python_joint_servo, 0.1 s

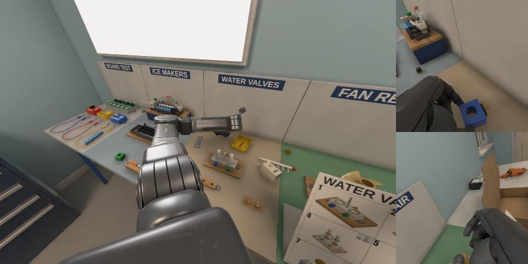R joints 79 12 -58 95 23 -84 121, 606 57 334, 49 66 -57, 80 -60 0, 19, tips 17 23 106, 17 71 108, 6 43 74, -10 40 66, -21 39 59. L joints 0 74 -6 96 30 -90 137, 372 661 53, 37 21 -90, 48 -88 -1, 19, tips 15 -22 124, 14 -69 125, 7 -43 65, -10 -41 58, -21 -40 53. Torso joints 296. Base. Head 72 38. Camera 36 86 579, 22 75 -62, 95 -30 -4
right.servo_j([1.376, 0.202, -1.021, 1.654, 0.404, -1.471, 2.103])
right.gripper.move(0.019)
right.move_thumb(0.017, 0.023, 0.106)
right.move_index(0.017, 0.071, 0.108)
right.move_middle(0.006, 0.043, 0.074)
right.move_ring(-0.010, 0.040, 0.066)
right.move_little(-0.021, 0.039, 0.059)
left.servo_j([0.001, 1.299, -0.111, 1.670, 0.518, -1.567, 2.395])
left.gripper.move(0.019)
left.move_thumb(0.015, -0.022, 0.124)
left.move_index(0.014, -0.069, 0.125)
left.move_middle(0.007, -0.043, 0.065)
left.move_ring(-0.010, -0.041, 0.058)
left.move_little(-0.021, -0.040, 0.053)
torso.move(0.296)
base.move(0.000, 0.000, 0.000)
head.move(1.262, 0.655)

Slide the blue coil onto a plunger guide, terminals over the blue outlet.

right.servo_j([1.375, 0.202, -1.022, 1.652, 0.404, -1.470, 2.103])
right.move_ring(-0.010, 0.041, 0.066)
left.servo_j([-0.316, 1.369, 0.133, 1.750, 0.569, -1.434, 2.355])
left.gripper.move(0.004)
left.move_thumb(0.018, -0.051, 0.115)
left.move_index(0.019, -0.041, 0.115)
left.move_middle(0.007, -0.044, 0.064)
left.move_ring(-0.010, -0.041, 0.057)
left.move_little(-0.021, -0.041, 0.052)
head.move(1.261, 0.655)
